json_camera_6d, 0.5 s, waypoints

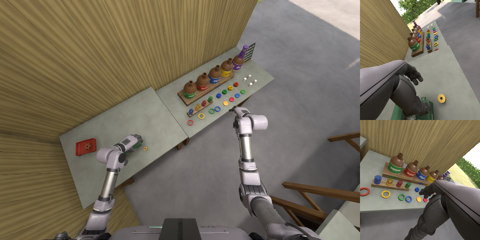R 351 -12 793, 0 36 93, 0 -93 36, 96, tips 15 -12 123, 26 105 124, 5 106 125, -16 106 122, -40 102 103. L -283 169 797, 3 37 93, -52 80 -30, 53, tips 15 -13 124, 24 -81 126, 5 -81 126, -14 -81 122, -35 -81 110. Base. Camera 954, 0 -36 -93
{"right": {"position": [0.351, -0.012, 0.793], "rotation": [-1.000, 0.002, 0.001, -0.002, -0.932, 0.362], "gripper": 0.096, "thumb": [0.015, -0.012, 0.123], "index": [0.026, 0.105, 0.124], "middle": [0.005, 0.106, 0.125], "ring": [-0.016, 0.106, 0.122], "little": [-0.040, 0.102, 0.103]}, "left": {"position": [-0.283, 0.169, 0.797], "rotation": [0.853, 0.476, -0.212, -0.521, 0.799, -0.301], "gripper": 0.053, "thumb": [0.015, -0.013, 0.124], "index": [0.024, -0.081, 0.126], "middle": [0.005, -0.081, 0.126], "ring": [-0.014, -0.081, 0.122], "little": [-0.035, -0.081, 0.110]}, "base": [0.000, 0.000, 0.000]}

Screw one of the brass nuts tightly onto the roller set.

{"right": {"position": [0.350, -0.012, 0.793], "rotation": [-1.000, 0.002, -0.001, -0.002, -0.932, 0.362], "gripper": 0.096, "thumb": [0.015, -0.012, 0.123], "index": [0.026, 0.105, 0.124], "middle": [0.005, 0.106, 0.125], "ring": [-0.016, 0.106, 0.122], "little": [-0.040, 0.102, 0.103]}, "left": {"position": [-0.267, 0.212, 0.900], "rotation": [0.761, 0.605, -0.233, -0.649, 0.710, -0.273], "gripper": 0.053, "thumb": [0.015, -0.013, 0.124], "index": [0.024, -0.081, 0.126], "middle": [0.005, -0.080, 0.126], "ring": [-0.014, -0.082, 0.122], "little": [-0.035, -0.081, 0.110]}, "base": [0.000, 0.000, 0.000]}
